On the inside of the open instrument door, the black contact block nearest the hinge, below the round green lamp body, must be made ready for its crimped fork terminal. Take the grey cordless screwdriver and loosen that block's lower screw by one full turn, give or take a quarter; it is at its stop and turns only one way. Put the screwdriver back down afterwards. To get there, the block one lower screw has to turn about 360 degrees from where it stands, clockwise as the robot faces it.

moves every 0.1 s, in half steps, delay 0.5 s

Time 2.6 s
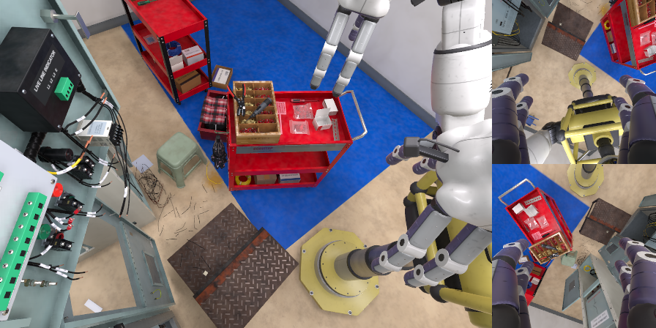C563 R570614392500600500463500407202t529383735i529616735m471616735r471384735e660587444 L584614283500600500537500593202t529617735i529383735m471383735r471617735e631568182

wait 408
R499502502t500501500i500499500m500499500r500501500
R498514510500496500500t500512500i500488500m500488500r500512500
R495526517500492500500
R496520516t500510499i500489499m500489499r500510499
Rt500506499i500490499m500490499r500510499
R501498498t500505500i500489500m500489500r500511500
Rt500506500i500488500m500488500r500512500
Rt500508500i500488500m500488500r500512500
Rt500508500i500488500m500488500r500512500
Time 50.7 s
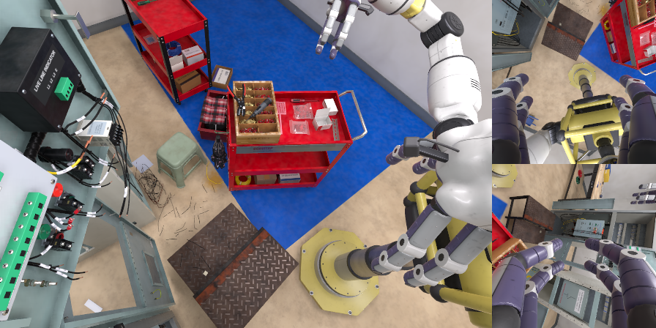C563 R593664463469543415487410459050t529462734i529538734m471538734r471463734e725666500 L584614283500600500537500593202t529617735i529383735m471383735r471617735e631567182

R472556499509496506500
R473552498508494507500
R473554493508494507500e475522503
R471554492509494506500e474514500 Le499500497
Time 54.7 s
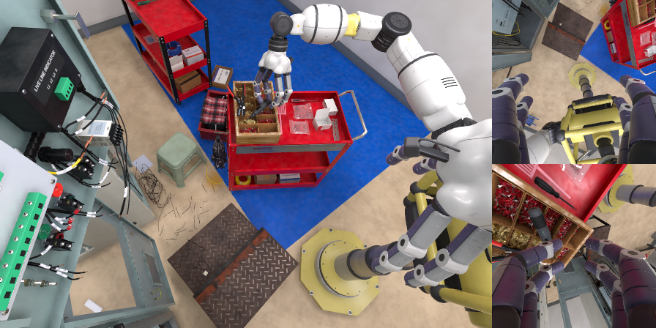C563 R547740461498590457562467429050t529462734i529538734m471538734r471463734e667664494 L584614283500600500537500593202t529617735i529383735m471383735r471617735e631568182

R497494518510494502500e496478494
R497494518509494499500e492482493
R497494518509496499500e494484493
R498494516508496501500e498482495
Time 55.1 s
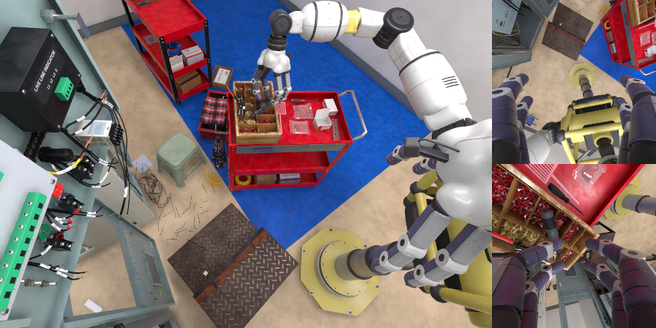C563 R546740466499594465566475430050t529462734i529538734m471538734r471463734e665659493 L584614283500600500537500593202t529617735i529383735m471383735r471617735e631568182

R500494515508496501500e500482496
R500492515508496501500e500482496
R498494514508496501500e500486496
R499496513506498500500e500486496
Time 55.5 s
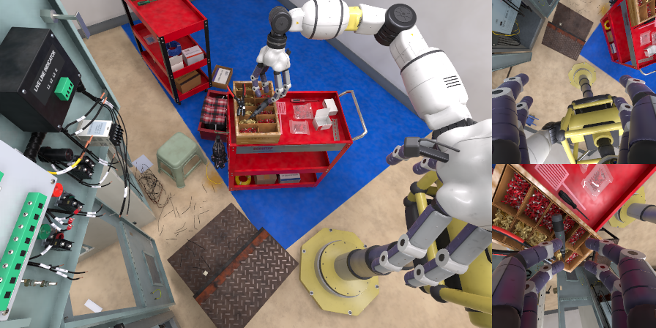C563 R546738470499596472570481431050t529462734i529538734m471538734r471463734e664655491 L584614283500600500537500593202t529617735i529383735m471383735r471617735e631568182

R499496513506498500500
R500494511
R501496509504498500500
R499496508504498500500
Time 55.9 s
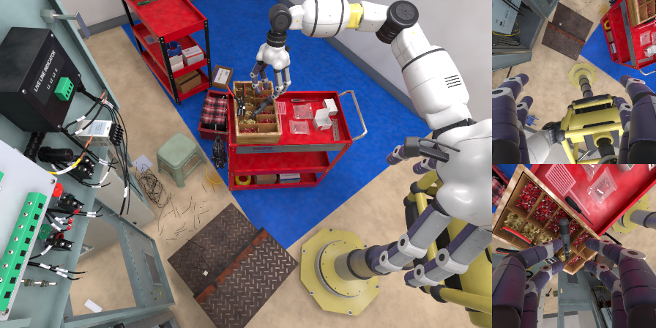C563 R545737474499597478572485433050t529462734i529538734m471538734r471463734e664651490 L584614283500600500537500593202t529617735i529383735m471383735r471617735e631568182

R500498504
R501498503e499490497
R501498503502500501500
hold
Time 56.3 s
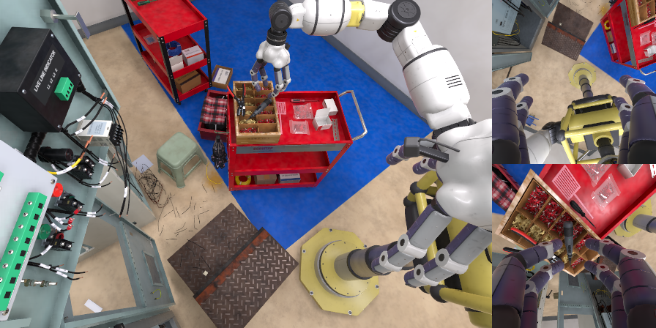C563 R545736477499598481573488433050t529462734i529538734m471538734r471463734e664649490 L584614283500600500537500593202t529617735i529383735m471383735r471617735e631568182

hold
hold
hold
hold
